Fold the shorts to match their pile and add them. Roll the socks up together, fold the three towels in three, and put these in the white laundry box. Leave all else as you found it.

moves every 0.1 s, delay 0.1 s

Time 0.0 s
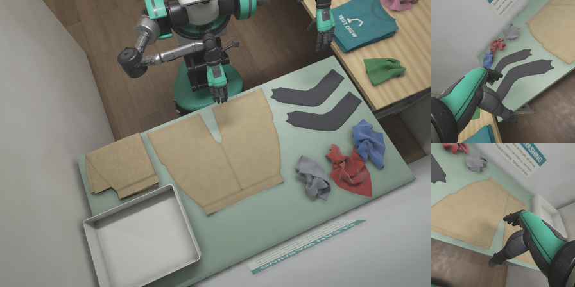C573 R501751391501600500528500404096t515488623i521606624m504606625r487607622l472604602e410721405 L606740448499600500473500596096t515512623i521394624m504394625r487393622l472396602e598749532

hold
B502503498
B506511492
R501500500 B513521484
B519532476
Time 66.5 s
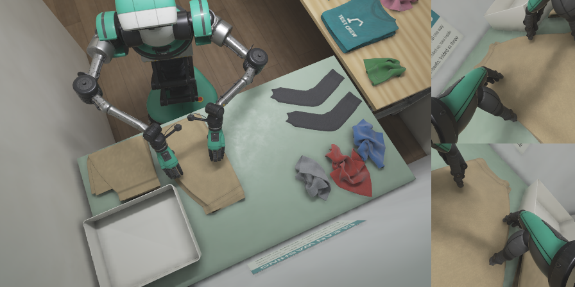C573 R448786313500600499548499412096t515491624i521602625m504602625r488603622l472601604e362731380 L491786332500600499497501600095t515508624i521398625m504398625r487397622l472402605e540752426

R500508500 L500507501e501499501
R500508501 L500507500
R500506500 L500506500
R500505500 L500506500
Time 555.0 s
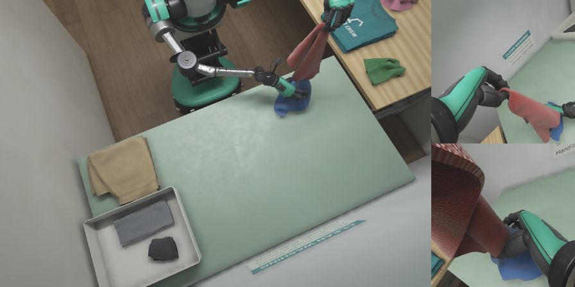C573 R597770406581545537543497410067t515512627i521590627m504598626r487596622l473597606e462747421 L591679411503596471490529595000t516456623i525443626m504444625r487450621l472448610e585708497

Rt501523493i500483498m500487499r500494500l500496502
Rt501512494i500486497m500487499l500495502
R499500501t500493500i500499498m500494499
Rt498472504i501514500m500504500
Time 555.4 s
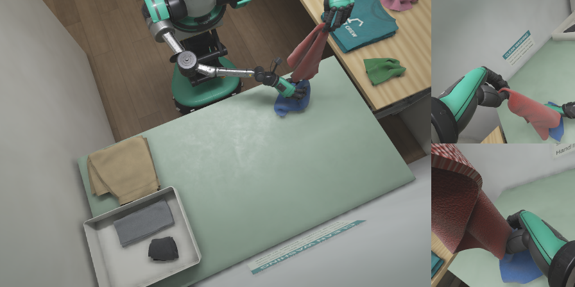C573 R597770406581545538543497410020t517540620i520569625m504582625r487591622l473592608e462748421 L591679411503596471490529595000t516456623i525443626m504444625r487450621l472448610e585708497

Rt498466504i501519501m500508501
R500499500
Rt500488500
Rm500501500
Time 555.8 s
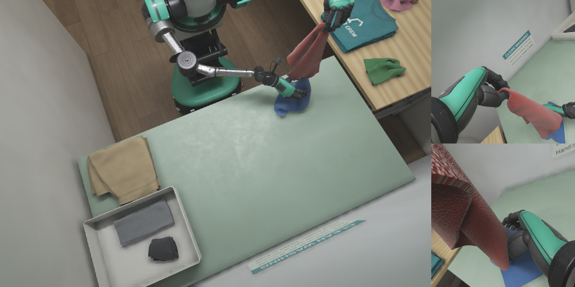C573 R597770406581545538543497410065t515508625i521588626m504588625r487591622l473591608e462748421 L591679411503596471490529595000t516456623i525443626m504444625r487450621l472448610e585708497

hold
Rt500503500i500498500m500497500r500496500l500497501
hold
R500499501t500501500i500502500m500500499r500496500l500497501
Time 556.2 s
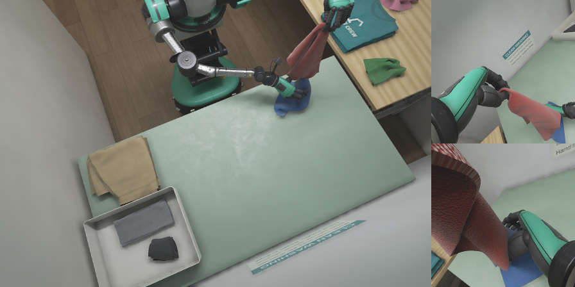C573 R597770406581545537543497410067t515506625i521588626m504588626r487588622l473590609e462748421 L591679411503596471490529595000t516456623i525443626m504444625r487450621l472448610e585708497

Rt500512500i500496500m500497500r500495500l500496500
Rt501524497i499488499m500494499l500496500
Rt502529496i499485499m500491499
Rt502526493i500483497m500488498r500494500l500494500
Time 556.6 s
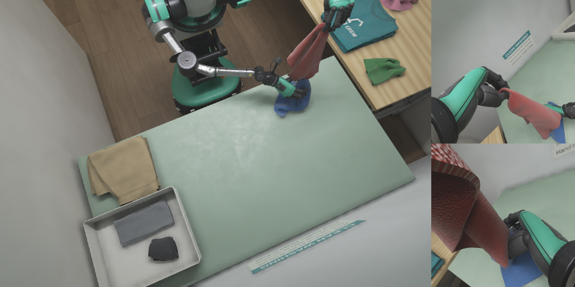C573 R597770406581545538543497410043t516523623i521580625m504582625r487583622l473585609e462748421 L591679411503596471490529595000t516456623i525443626m504444625r487450621l472448610e585708497

Rt500511497i500490498m500489499r500489500l500489500
R500500501t500501500i500495499m500493500l499493500
Rt499489504i500504501m500500501r500497500l500498500
Rt499480505i500510502m500507502r500505500l500505500
